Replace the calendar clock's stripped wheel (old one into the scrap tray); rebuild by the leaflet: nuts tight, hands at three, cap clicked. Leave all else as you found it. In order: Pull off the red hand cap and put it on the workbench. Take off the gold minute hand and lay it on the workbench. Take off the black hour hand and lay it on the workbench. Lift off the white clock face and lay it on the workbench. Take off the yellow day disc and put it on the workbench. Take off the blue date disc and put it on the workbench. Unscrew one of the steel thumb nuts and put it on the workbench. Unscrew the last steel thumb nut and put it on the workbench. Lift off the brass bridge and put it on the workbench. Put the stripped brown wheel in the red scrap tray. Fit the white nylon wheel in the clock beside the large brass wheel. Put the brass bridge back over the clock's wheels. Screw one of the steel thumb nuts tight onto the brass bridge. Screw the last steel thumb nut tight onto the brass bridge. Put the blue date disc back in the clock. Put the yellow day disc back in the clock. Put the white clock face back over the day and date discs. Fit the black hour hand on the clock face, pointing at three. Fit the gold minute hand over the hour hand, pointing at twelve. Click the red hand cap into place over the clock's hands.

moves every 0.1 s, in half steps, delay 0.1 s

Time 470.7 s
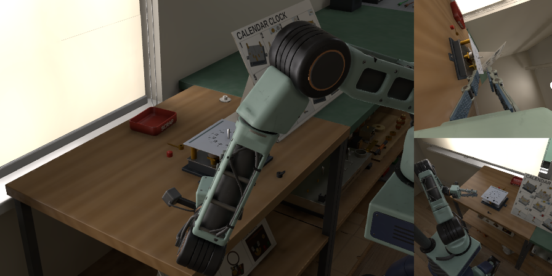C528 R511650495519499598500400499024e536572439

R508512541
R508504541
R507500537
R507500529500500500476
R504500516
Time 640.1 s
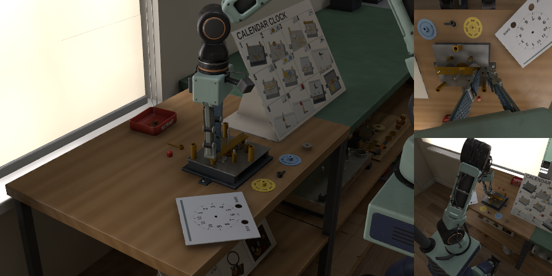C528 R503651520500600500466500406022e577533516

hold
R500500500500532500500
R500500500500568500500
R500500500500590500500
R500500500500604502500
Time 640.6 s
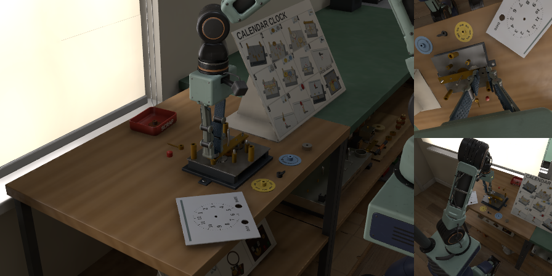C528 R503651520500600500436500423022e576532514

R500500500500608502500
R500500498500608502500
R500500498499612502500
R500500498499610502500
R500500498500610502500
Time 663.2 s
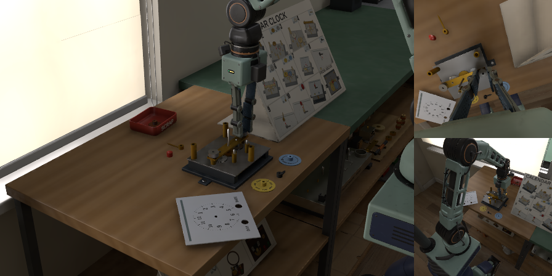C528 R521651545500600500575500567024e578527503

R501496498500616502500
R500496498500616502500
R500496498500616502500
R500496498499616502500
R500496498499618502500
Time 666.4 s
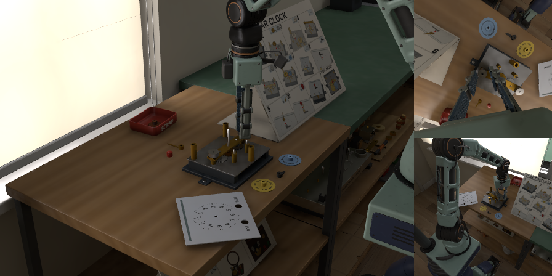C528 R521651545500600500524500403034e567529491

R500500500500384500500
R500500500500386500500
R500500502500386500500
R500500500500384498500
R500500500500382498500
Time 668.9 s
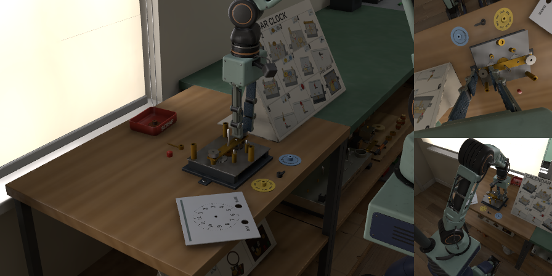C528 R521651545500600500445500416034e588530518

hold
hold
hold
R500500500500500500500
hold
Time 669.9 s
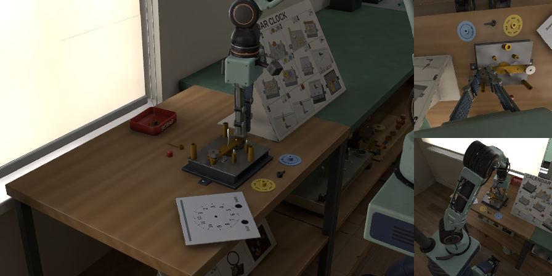C528 R521651545500600500458500409022e590531521

R502500500500592500500
R502500500500606502500
R502500500500610502500
R502500500500612502500
R500500500500614502500
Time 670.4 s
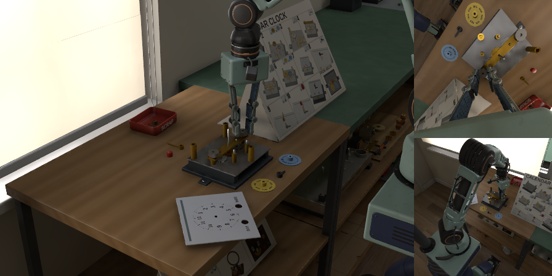C528 R521651545500600500404500473022e587530517

R500500500500614502500
R502500500500614502500
R502500500500612502500
R502498500500612502500
R502498500500614502500
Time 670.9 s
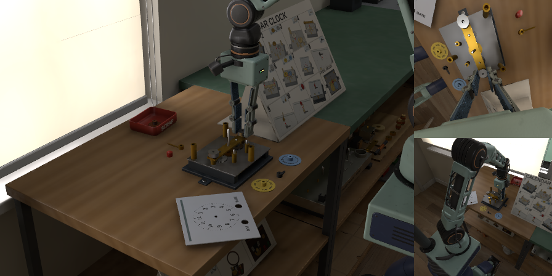C528 R521651545500600500430500572022e583528511

R502498500500614502500
R501498498500612502500
R501498498500612500500
R500498498500612500500
R501498498500612500500
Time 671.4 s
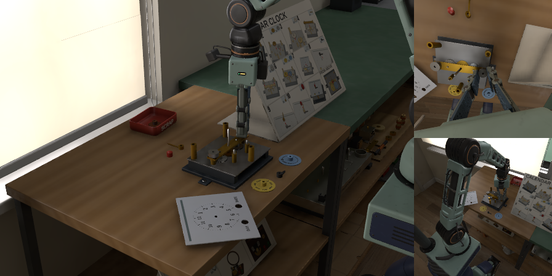C528 R521651545500600500530500595022e579527506

R501498498500612502500
R501498498500614502500
R501498498500612502500
R501498498498610500500
R501498498499612502500
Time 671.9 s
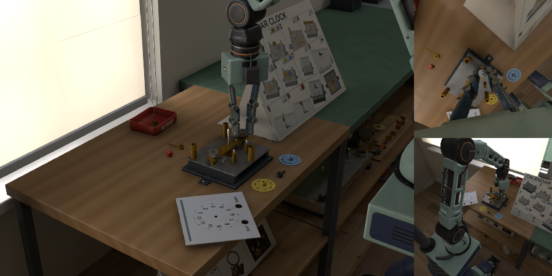C528 R521651545500600500598500519022e576527501

R501498498500614502500
R501498498500614502500
R501498498500614502500
R501500498500612500500
R501500498500612500500
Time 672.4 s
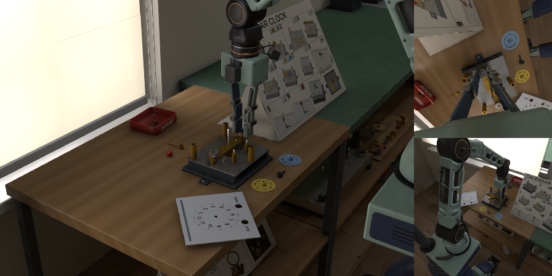C528 R521651545500600500563500423022e572527496

R501500498500612500500
R501500498500614502500
R501500498500608502500
R501500498500590500500
R501500498500562500512
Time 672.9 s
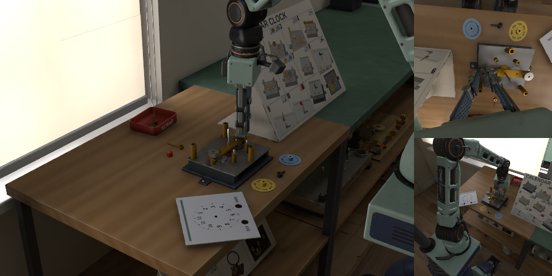C528 R521651545500600500463500407022e568528491

R501500498500534500500
hold
hold
hold
hold
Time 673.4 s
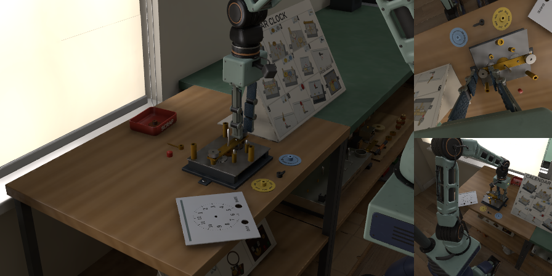C528 R521651545500600500437500422034e566529489

R500500500500466500500
R500500500500428498500
R500498500500404498500
R498498500500392500500
R500500500500386500500
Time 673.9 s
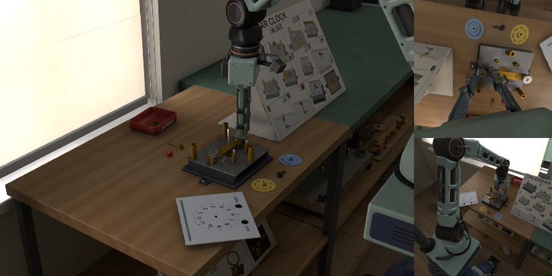C528 R521651545500600500489500401034e568528492

R500500500500382500500
R500500500500384500500
R500500502500382500500
R500500500500382498500
R500500500500384498500
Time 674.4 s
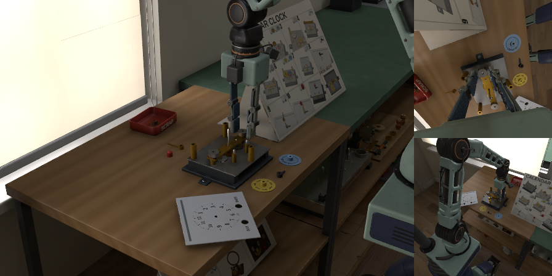C528 R521651545500600500585500447034e573527497

R500500500500384500500
R500500502500384500500
R500500500500382498500
R500500500500384498500
R500500500500384500500
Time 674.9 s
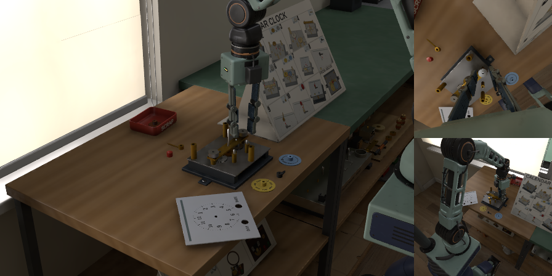C528 R521651545500600500585500553034e576527501

R500500500500384500500
R500500500500382498500
R500500500500382498500
R500500500500384500500
R500500500500382500500
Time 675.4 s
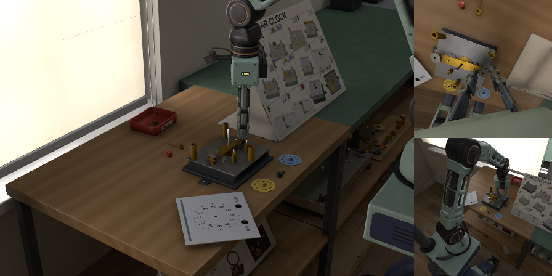C528 R521651545500600500490500600034e580527506

R500500500500384498500
R500500502500382498500
R500500502500384500500
R500500500500382500500
R500502498500382500500
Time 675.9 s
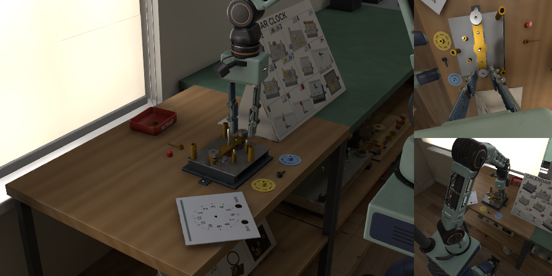C528 R521651545500600500407500535034e584528512

R500502500500384500500e521508528
R500500500500384498500
R500500500501388498500
R500500500500406500500
R502500501500432500466
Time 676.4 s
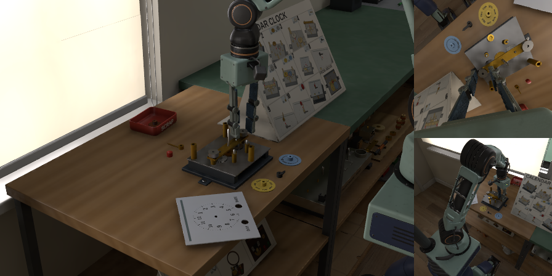C528 R521651545500600500425501434034e588530518

R500500502500466500500
R500502498500490500500
hold
R500500500
hold
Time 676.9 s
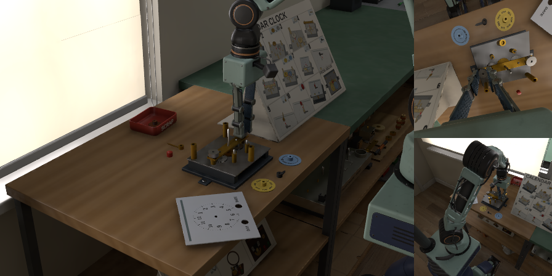C528 R521651545500600500441500419023e590531521

hold
hold
R500500500500532500500
R500500500500568500500
R500500500500590500500
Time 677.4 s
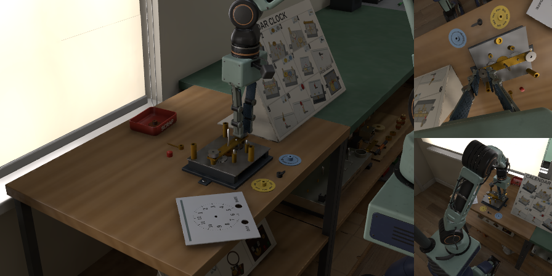C528 R521651545500600500428500430022e589531520

R500500500500602502500
R500500500500608502500
R500500500500612502500
R500500500500610502500
R502500500500610502500
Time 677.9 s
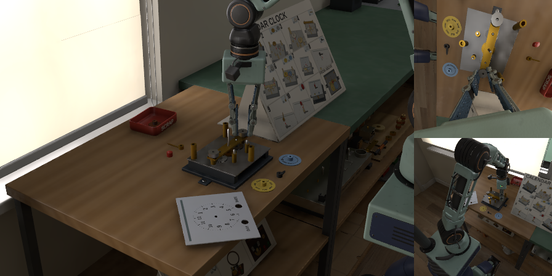C528 R521651545501600500402501522022e585529514

R502500500500612502500
R502498500500610502500
R502498500500610502500
R502498500500612502500
R502498500500610502500
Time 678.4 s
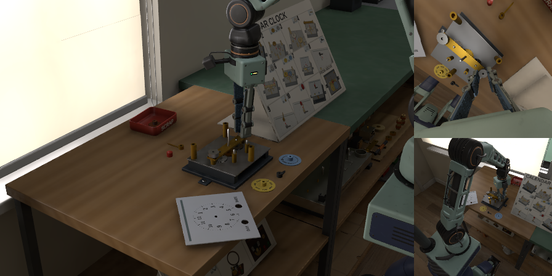C528 R521651545500600499471501596022e581528508

R502498500500610500500
R501498498500610500500
R501498498500610500500
R501498498500610500500
R501498498500610500500
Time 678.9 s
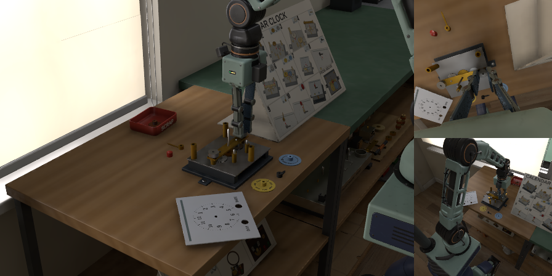C528 R521651545500600500569500573022e578527504

R501498498500610500500
R501498498500610502500
R501498498500610502500
R501498498500610502500
R501498498500610502500
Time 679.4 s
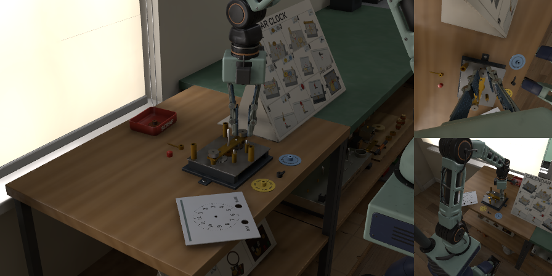C528 R521651545500600500597500477022e574527499

R501498498500612502500
R501498498500608502500
R500498498500610502500
R500498498500610502500
R500500498500610502500
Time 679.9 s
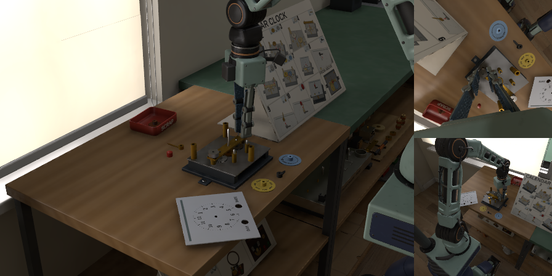C528 R521651545500600500528500404022e570528494

R500500498500612500500
R500500498500608500500
R500500498500590500500
R501500498500564500500
R501500498500538500500
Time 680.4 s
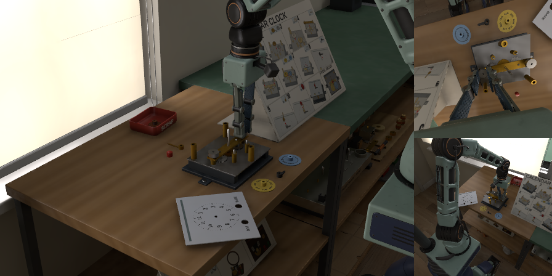C528 R521651545500600500441500419022e566529489

hold
R500500498
hold
R500500498498502500511
hold
R500500500500502500500
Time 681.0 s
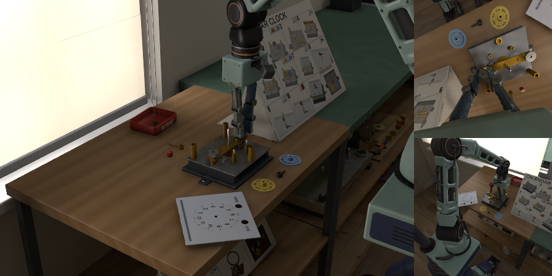C528 R521651545500600500433500426025e565529488

hold
hold
R500500500
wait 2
R500488500
R502476500500500500494
